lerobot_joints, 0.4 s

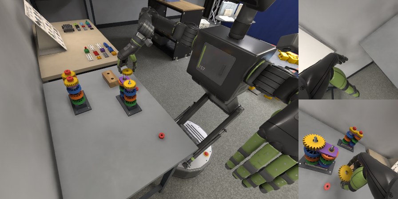R joints 107 76 -96 135 -114 80 -104, 407 -272 133, 2 8 -100, 98 -22 0, 35, tips 15 11 124, 15 78 125, 6 44 66, -10 40 60, -20 38 54. L joints 117 71 -74 112 90 -97 40, 417 325 309, 0 0 -100, -100 0 0, 96, tips 15 12 123, 21 -106 124, 4 -106 125, -13 -107 122, -28 -104 102. Torso joints 337. Base. Camera 669 310 565, -42 -57 -71, -84 53 7
{"right_j1.pos": 107.1, "right_j2.pos": 75.6, "right_j3.pos": -96.1, "right_j4.pos": 135.5, "right_j5.pos": -114.3, "right_j6.pos": 79.6, "right_j7.pos": -103.7, "right_grip.pos": 36, "right_thumb_x.pos": 15.1, "right_thumb_y.pos": 10.6, "right_thumb_z.pos": 124.2, "right_index_x.pos": 14.8, "right_index_y.pos": 77.5, "right_index_z.pos": 125.4, "right_middle_x.pos": 6.1, "right_middle_y.pos": 43.7, "right_middle_z.pos": 66.4, "right_ring_x.pos": -9.7, "right_ring_y.pos": 39.6, "right_ring_z.pos": 59.8, "right_little_x.pos": -20.4, "right_little_y.pos": 38.4, "right_little_z.pos": 54.3, "left_j1.pos": 117.1, "left_j2.pos": 70.9, "left_j3.pos": -74.2, "left_j4.pos": 111.5, "left_j5.pos": 89.5, "left_j6.pos": -97.2, "left_j7.pos": 40.2, "left_grip.pos": 100, "left_thumb_x.pos": 15.1, "left_thumb_y.pos": 12.0, "left_thumb_z.pos": 123.1, "left_index_x.pos": 21.1, "left_index_y.pos": -105.6, "left_index_z.pos": 124.2, "left_middle_x.pos": 4.0, "left_middle_y.pos": -106.2, "left_middle_z.pos": 125.3, "left_ring_x.pos": -12.5, "left_ring_y.pos": -106.9, "left_ring_z.pos": 121.5, "left_little_x.pos": -28.1, "left_little_y.pos": -104.4, "left_little_z.pos": 102.2, "t1.pos": 336.7, "forward.pos": 0.0, "left.pos": 0.0, "turn_left.pos": 0.0}

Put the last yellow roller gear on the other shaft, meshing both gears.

{"right_j1.pos": 112.3, "right_j2.pos": 63.3, "right_j3.pos": -90.1, "right_j4.pos": 126.2, "right_j5.pos": -105.3, "right_j6.pos": 88.0, "right_j7.pos": -102.0, "right_grip.pos": 21, "right_thumb_x.pos": 15.1, "right_thumb_y.pos": 19.5, "right_thumb_z.pos": 123.5, "right_index_x.pos": 15.7, "right_index_y.pos": 68.7, "right_index_z.pos": 124.3, "right_middle_x.pos": 6.1, "right_middle_y.pos": 43.7, "right_middle_z.pos": 66.8, "right_ring_x.pos": -10.0, "right_ring_y.pos": 39.9, "right_ring_z.pos": 59.9, "right_little_x.pos": -20.1, "right_little_y.pos": 38.8, "right_little_z.pos": 53.6, "left_j1.pos": 117.1, "left_j2.pos": 70.9, "left_j3.pos": -74.2, "left_j4.pos": 111.5, "left_j5.pos": 89.5, "left_j6.pos": -97.2, "left_j7.pos": 40.2, "left_grip.pos": 100, "left_thumb_x.pos": 15.1, "left_thumb_y.pos": 12.0, "left_thumb_z.pos": 123.1, "left_index_x.pos": 21.1, "left_index_y.pos": -105.6, "left_index_z.pos": 124.2, "left_middle_x.pos": 4.0, "left_middle_y.pos": -106.2, "left_middle_z.pos": 125.3, "left_ring_x.pos": -12.5, "left_ring_y.pos": -106.9, "left_ring_z.pos": 121.5, "left_little_x.pos": -28.1, "left_little_y.pos": -104.4, "left_little_z.pos": 102.2, "t1.pos": 336.7, "forward.pos": -0.1, "left.pos": -0.2, "turn_left.pos": 0.0}
